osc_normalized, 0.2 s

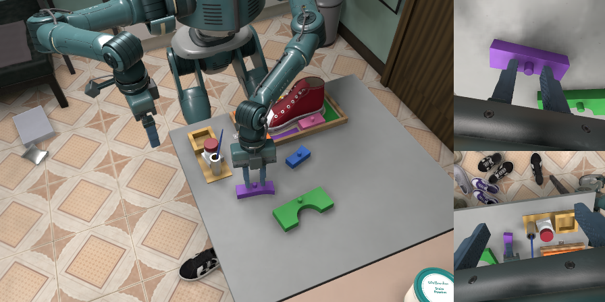R 449 -351 981, 0 0 -100, -100 -7 0, 110. L 565 -125 769, 25 -6 -97, 25 97 0, 30. Base. Camera 1120 -373 1647, -60 19 -77, 37 93 -6

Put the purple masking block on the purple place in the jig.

[0.000, 0.000, 0.000, 0.000, 0.000, 0.000, -1.00, -0.001, -0.002, -0.009, 0.000, 0.000, 0.000, 0.45, 0.000, 0.000, 0.000]
